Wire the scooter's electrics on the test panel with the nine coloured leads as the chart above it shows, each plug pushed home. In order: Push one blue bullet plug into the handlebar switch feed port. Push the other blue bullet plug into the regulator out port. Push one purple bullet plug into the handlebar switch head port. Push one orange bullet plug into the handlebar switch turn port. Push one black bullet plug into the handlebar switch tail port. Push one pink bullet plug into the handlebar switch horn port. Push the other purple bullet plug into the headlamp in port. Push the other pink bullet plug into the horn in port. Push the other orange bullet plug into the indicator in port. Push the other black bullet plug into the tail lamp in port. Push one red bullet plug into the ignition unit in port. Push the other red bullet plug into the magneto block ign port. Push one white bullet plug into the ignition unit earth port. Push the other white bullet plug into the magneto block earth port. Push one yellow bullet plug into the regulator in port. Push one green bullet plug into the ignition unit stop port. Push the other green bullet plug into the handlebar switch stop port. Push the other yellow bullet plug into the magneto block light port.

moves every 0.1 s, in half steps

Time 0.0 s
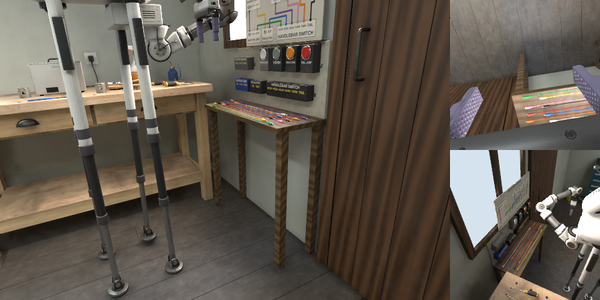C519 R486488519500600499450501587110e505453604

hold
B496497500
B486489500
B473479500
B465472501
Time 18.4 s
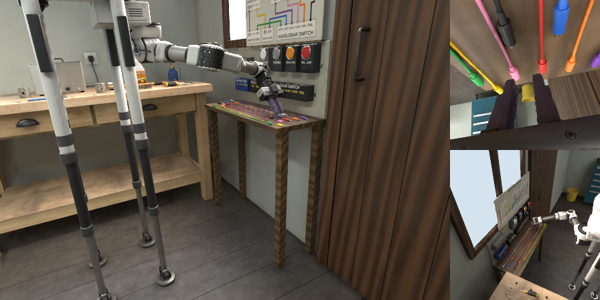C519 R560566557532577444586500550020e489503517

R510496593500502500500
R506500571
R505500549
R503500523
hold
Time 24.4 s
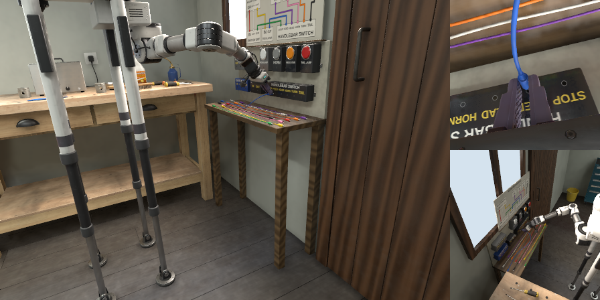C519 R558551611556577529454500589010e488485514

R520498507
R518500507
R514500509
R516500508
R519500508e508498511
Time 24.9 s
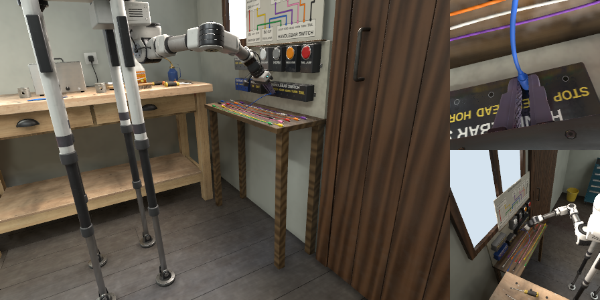C519 R561551613555578529454500589010e490485516

R522500509e509496516
R519498508e506500508
hold
R507500502
R503500500
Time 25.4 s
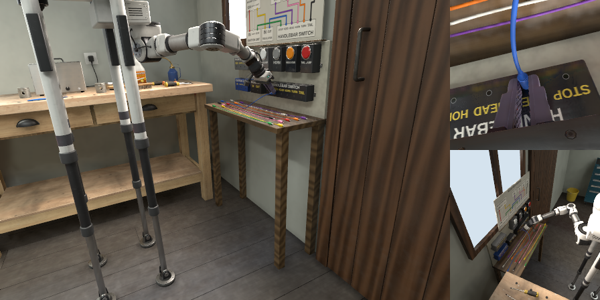C519 R562551613555578529454500589010e490484517

hold
R503500500
hold
hold
R500500500500500500500
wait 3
R500500500500500500513
hold
hold
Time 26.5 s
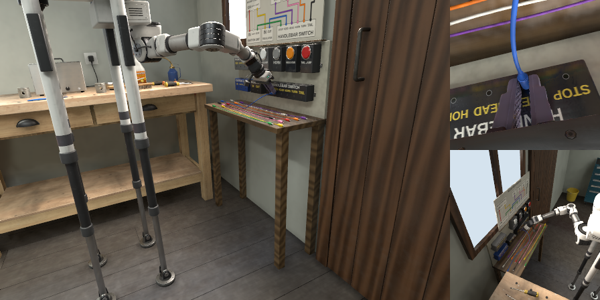C519 R562551613556578529454500589019e490485517

hold
hold
hold
R492482499500498500500
R482468503500496500496
R471466525500486497500
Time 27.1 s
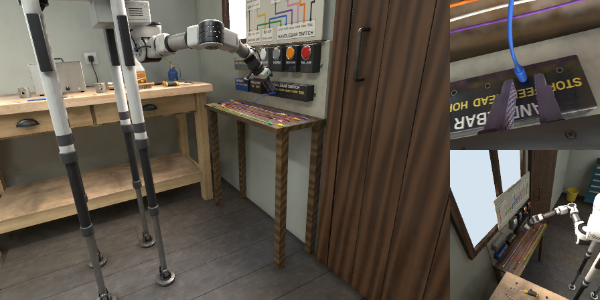C519 R560547614555578530452500588023e489483516

R459478552500474497500e503484508
R449486574500464500500e511484517
R441490585500462500500e515488523
R438494587500460500500e520494533
R438500587502460499500e521500534
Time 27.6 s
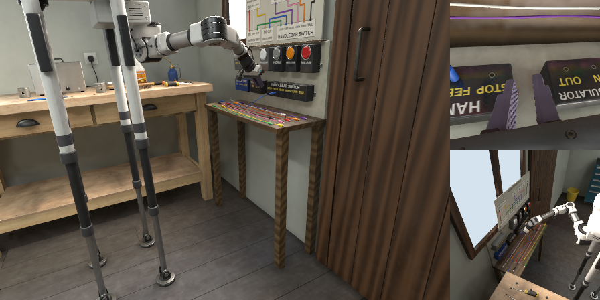C519 R546544633544577546427500568019e492480521

R438504587502460499500e522504536
R439510584500460500500e524508542
R439514582500460500500e524508545
R439518579501460502500e523512543
R441520578503460500500e522514546
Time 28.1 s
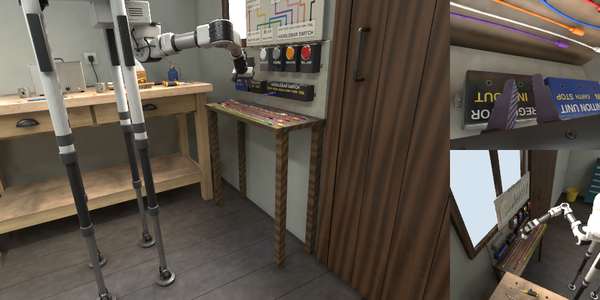C519 R530547654525577559408500539019e498481532

R443522574502460499500
R443522571502460499500
R445522570500460500500
R445522570500460500500e519528558
R443524571500460500500e518532564
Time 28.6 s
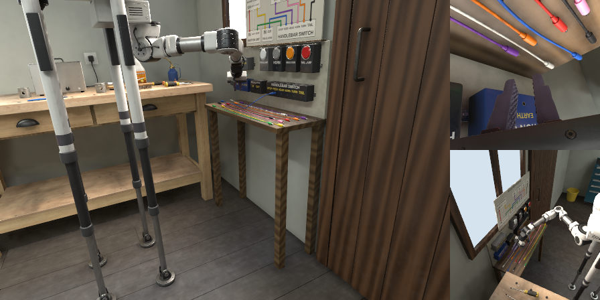C519 R516553672503577564400500504019e504488545

R443528574500460500500e515540566
R441532575500460500500e513548576
R441530578500460500500e508548577
R438530577500462500500e503550583
R440536573500464500500e499548584
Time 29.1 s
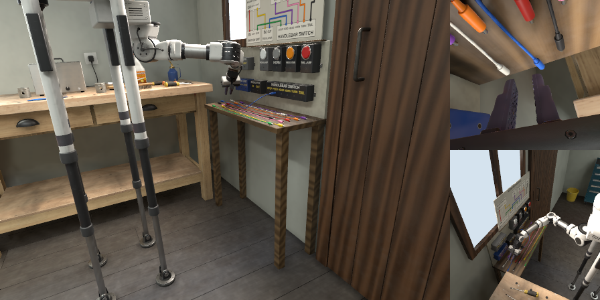C519 R501561692480577561405499469019e506499565

R448534567502468499500e495540579
R462526552502474499500
R474516535500482500500
R486508518500492500500
hold
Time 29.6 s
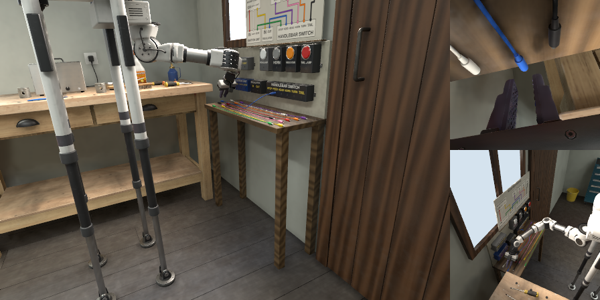C519 R493566702470577557411500454019e505507579

hold
hold
hold
R500504500500498500500
R500508503500494500500
R496512505500492500500
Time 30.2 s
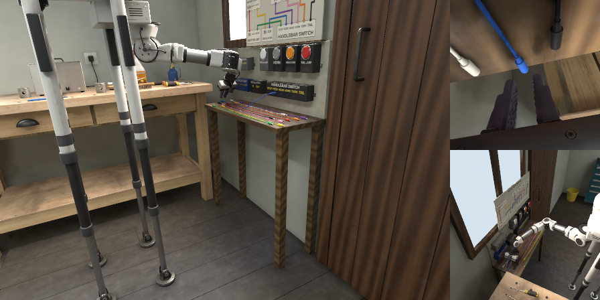C519 R493567702469577556413500452019e505508579

R498512507500494500500
R498512504500494500500
R500510503
R497512502500496500500
R500512503500496500500
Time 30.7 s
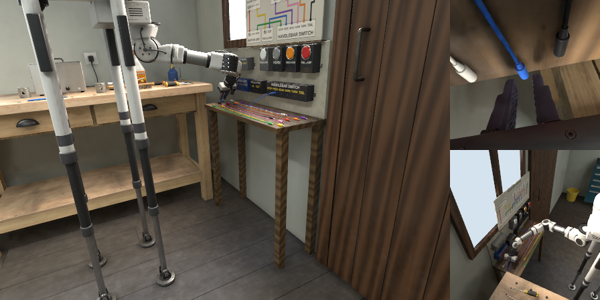C519 R492570703466576555415500448019e504510582

R500512503500496500500
R498512501
R498512501
R500512500e500500503
R500512500
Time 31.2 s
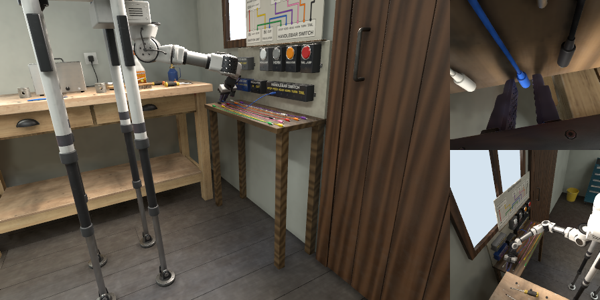C519 R492573703465576554416500446019e503512583

R500512500
R500512500
R500512500
R500500500
hold
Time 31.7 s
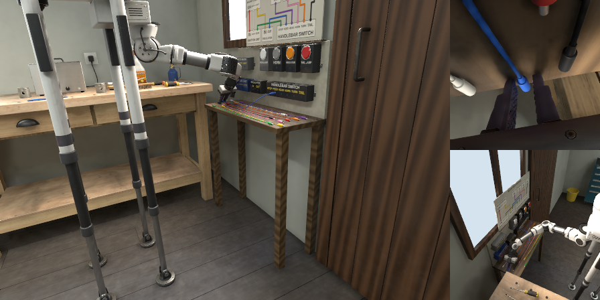C519 R492574703465576554416500446019e503513583

hold
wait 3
R501500502500500500480
hold
R500500500
hold
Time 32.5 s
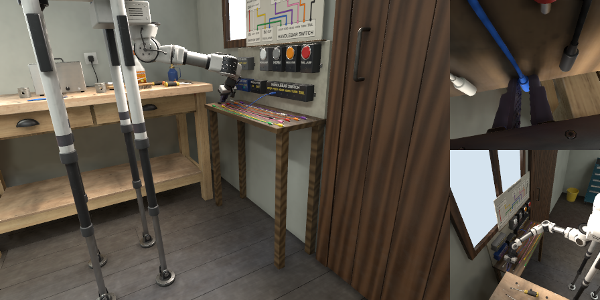C519 R492574704465576554415500447011e503513583

hold
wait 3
R500480500
R500460497
R501440482500504500500e512460473
R501432462500508500500
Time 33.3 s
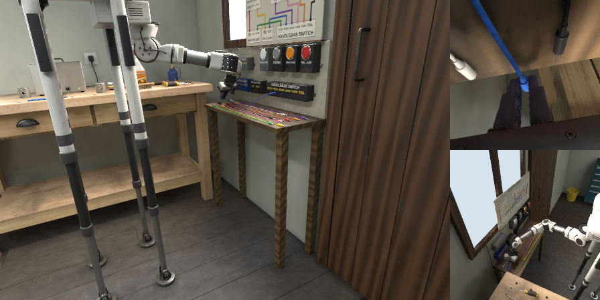C519 R492567702466576555415500447010e504509581

R503420445501510502500
R502414433501512502500e510450417
R503416425501514502500e505442408
R504422416500514500500e498444406
R502434408500512500500e490454402
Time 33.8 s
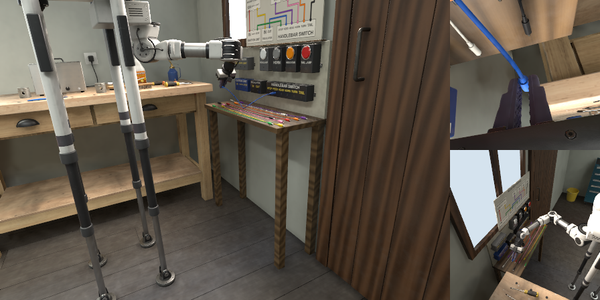C519 R493547685473576559409500458010e506495560

R502442400500512500500
R500456394498512501500
R500462392498514501500e464466387
R500466392498514501500e456468386
R499468390500514500500e445472388
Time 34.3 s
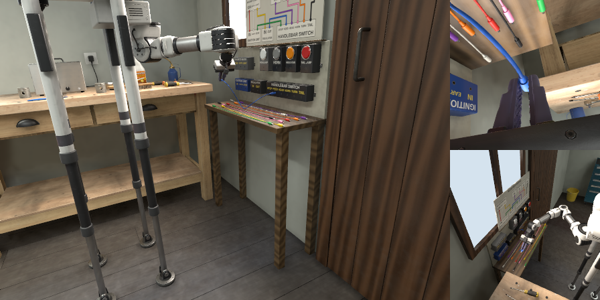C519 R493535658480576562405500469010e499486532

R499470390500514500500
R500472387498516501500
R501470389498516501500e418490396
R502472393500516500500e412490404
R507476397500520500500
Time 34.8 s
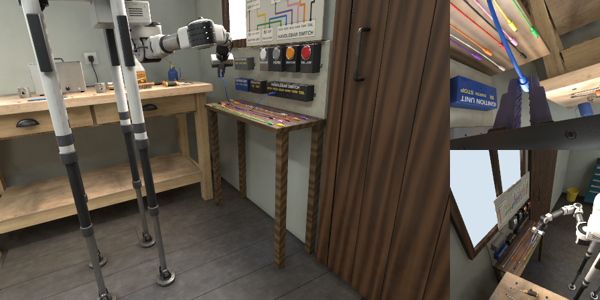C519 R493528631489576564401500483010e479483505

R514480406498526501500
R525492433498532501500
R536506465500536500500e459472476
R546522500500538500500e495456504
R551530524500540500500e525450526
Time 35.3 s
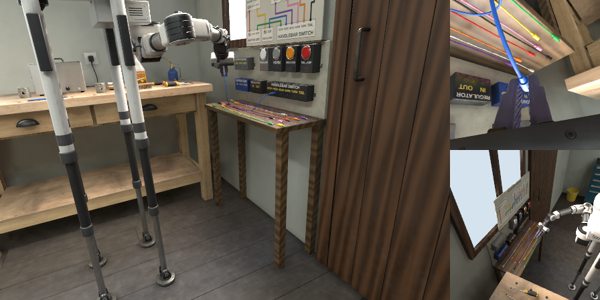C519 R500527617507577564401500512010e465478494

R550534540500540500500
R551534547500540500500
R548534546500540500500
R545532546500540500500
R546532543500540500500
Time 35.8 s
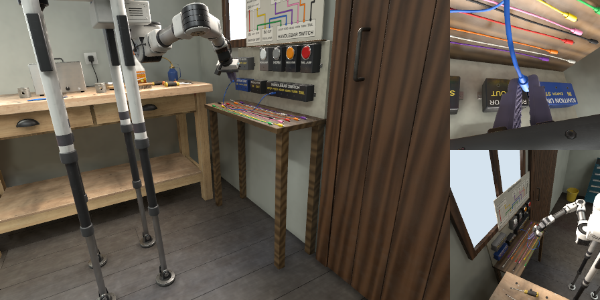C519 R512536627528577557411500545010e479472507

R546532543500540500500
R547534542500540500500
R548534544500540500500
R550536545500540500500e555540579
R549538548499540498500
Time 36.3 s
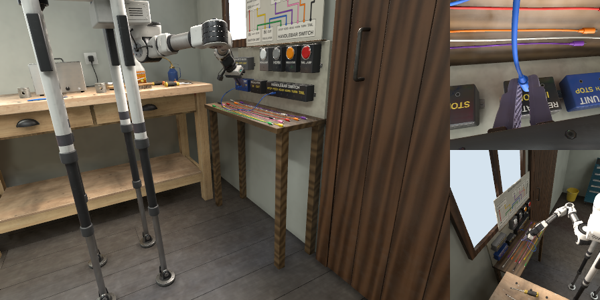C519 R525544638546577544431499573010e494483523

R548538546499538498500
R544534542500534500500
R534526532500526500500
R523518523500516500500
R510510513500508500500e508506524
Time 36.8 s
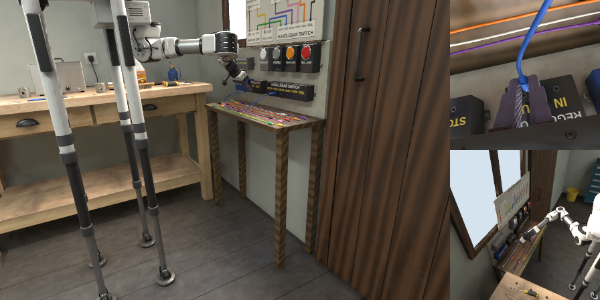C519 R534552648556577531452500588010e502491541

Re503496510
hold
hold
R514498495
R527496492
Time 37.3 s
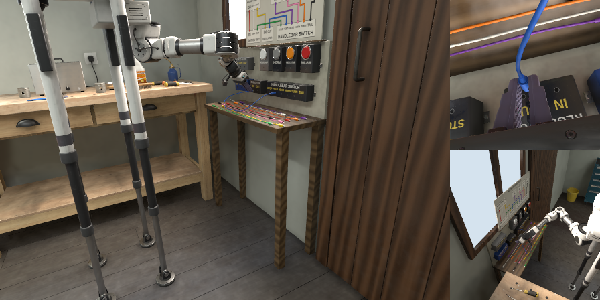C519 R536552648557577530454500589010e503491542

R532496496
R525498503
R518498507
R515500506
R513500507
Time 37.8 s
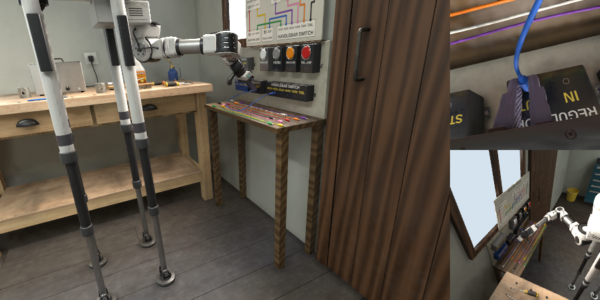C519 R541552649557577530453500588010e503491542

R516500508
R519500508
R522500509
hold
hold
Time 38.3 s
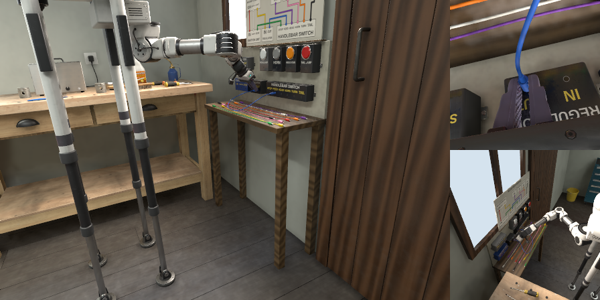C519 R543552650556578529453500588010e503491543

R508500501e500494500
R504500499
hold
R504498499500502497500
hold
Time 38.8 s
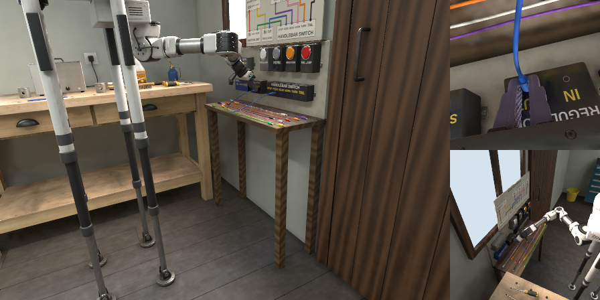C519 R543552650556577530453500589010e503490543

hold
R500500500500500500500
hold
hold
hold
R500500500500500500514
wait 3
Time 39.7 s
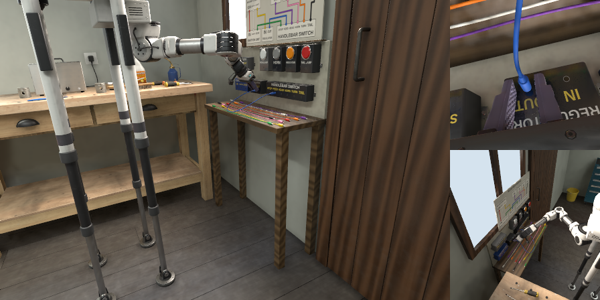C519 R543552650556577530454500589023e503490543

hold
hold
R497482492
R494466482500500497476
R500464454500500500500
R509478426e473478432
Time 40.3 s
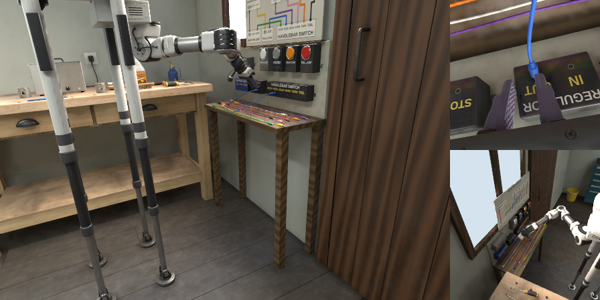C519 R543546644557577530454500589023e502488539

R517480404498500504500e462468413
R520480394496500505500e455470411
R522482390496500508500e449472413
R526486389494498509500e448476422
R532492390e446486426
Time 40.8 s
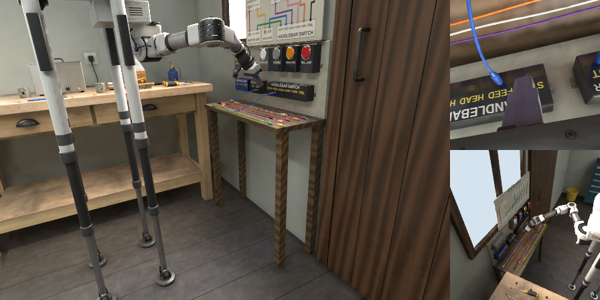C519 R548542617552581528453500588000e490481517

R538498391498500504500e445492431
R543510394500500500500e449502443
R549520400502500496500e452516446
R554530406504502492500e459528456
R561540411504504489500e464536462
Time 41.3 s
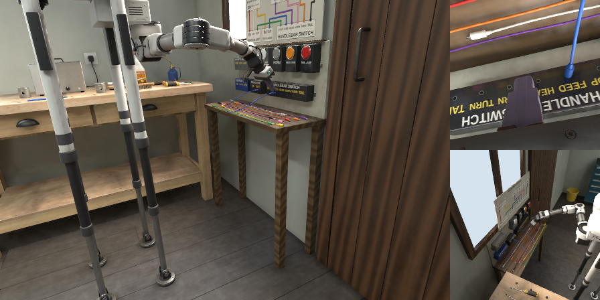C519 R560547591554579529453500588000e477483503

R564550419506502488500e471546472
R567554423506502485500e479552479
R568554428508502484500e479554483
R567556429508500484500e484552489
R563554434507500487500
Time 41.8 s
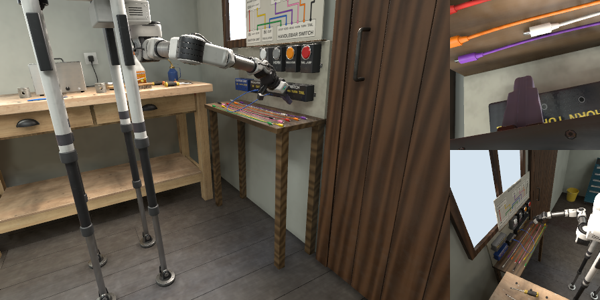C519 R578560572563570533454500589000e472495498

R557548439504500489500
R543534454504500492500
R529522468
R515510483
hold
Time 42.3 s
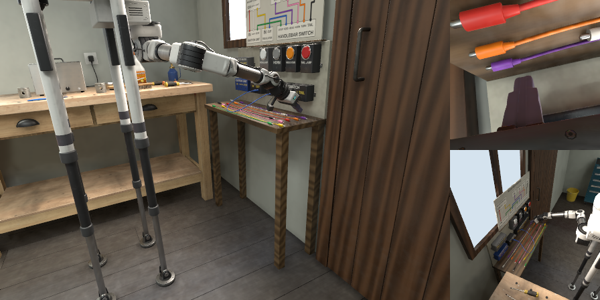C519 R586567563566566535453500589000e472501499

hold
hold
R509510506
R517518512e518510517
R519524515e520514520
R516522511e514512515
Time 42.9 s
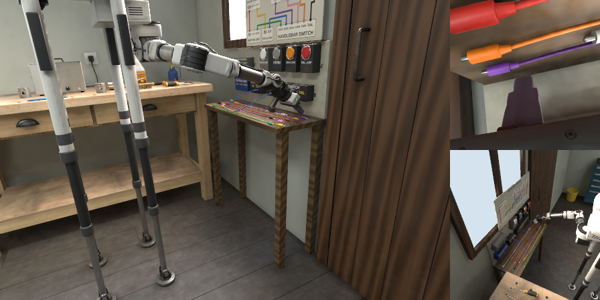C519 R589570565566566535453500589000e475503501

R509520506e511512512
R506516501e505508506
Re502506503
R498504501
R490500497
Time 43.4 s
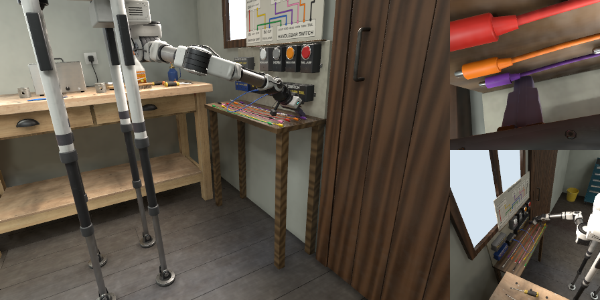C519 R590573566566566535454500589000e476505503

R483498491
R483492491
R488484494
R494478499
R500478497
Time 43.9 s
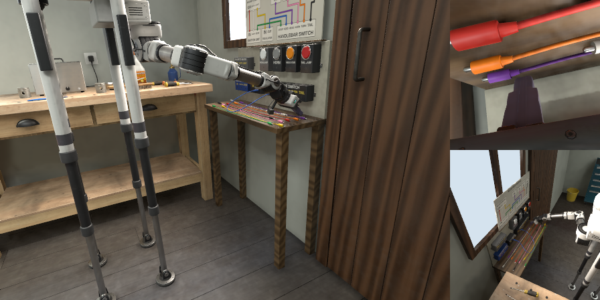C519 R587570564566566535454500589000e473504500

R502486499
R501494502
Re504494502
hold
hold
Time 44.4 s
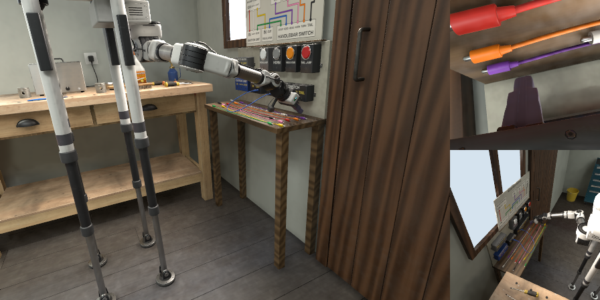C519 R587568565566566535454500589000e474502500

R499500498500508500533
R499500496500516500500
R500498493500524500500
R500496490500532500500
R498496491500536500500e492548506
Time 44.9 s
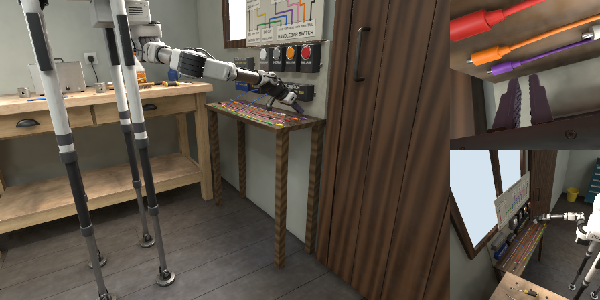C519 R587568563571566524468500595019e472508500

R498496491499540498500e500544513
R500496490499540498500e505538516
R500496493502540499500e509536521
R500498493502540499500
R498496494499540498500
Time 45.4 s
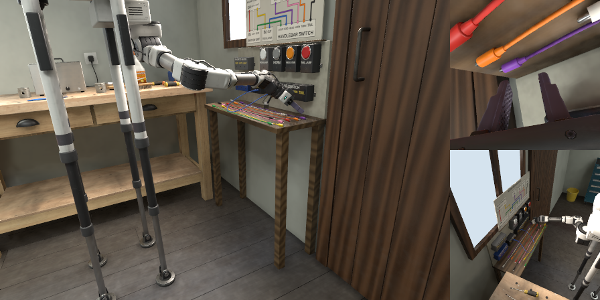C519 R586567561576565499502500600033e473518504

R497498492497540500500
R497496492500540500500e526512531
R497496492500536500500
R495496494500532500500
R496498495500524500500
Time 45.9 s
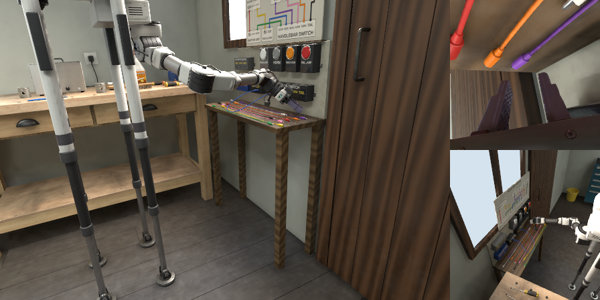C519 R586565559572565474534500594033e479522511

R499500498500516500500
hold
hold
hold
R509514496499502498500
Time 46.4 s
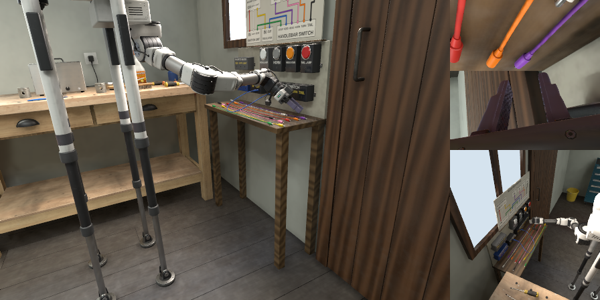C519 R586565559570565469541500591033e480523514

R520528493498504497500
R518534494
R510526497499502498500e508504511
R504522499
R503520500
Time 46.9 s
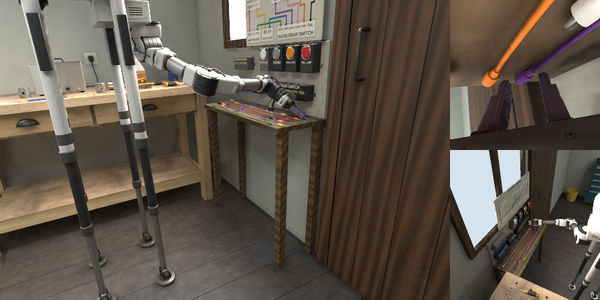C519 R589572558570563466543500590033e482525516

R500514500
hold
hold
R500504500501500502467
hold
hold
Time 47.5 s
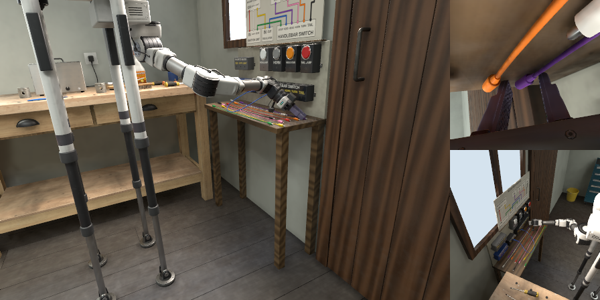C519 R589573557570563466544500590027e481526517

R500504500500500500500
hold
hold
hold
hold
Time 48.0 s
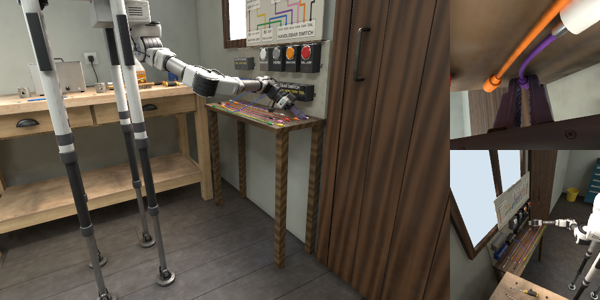C519 R589573558570563466543500590010e481526517

hold
hold
R500484503
R498466507501496502500
R484458522500488500500
R467466543500478500500e486486475
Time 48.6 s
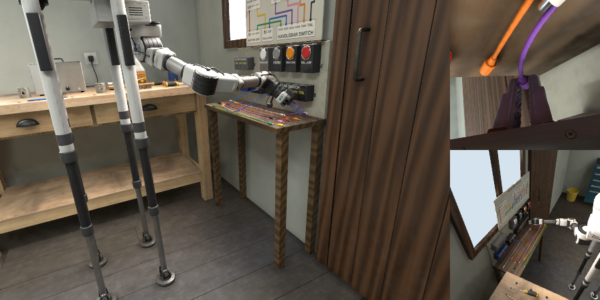C519 R587567561571563470538500592010e481524515

R454472562499470498500e484484472
R448470570500464500500e481486472
R444470575500462500500e482486473
R445470577500462500500e485484477
R448470577500462500500e490482480
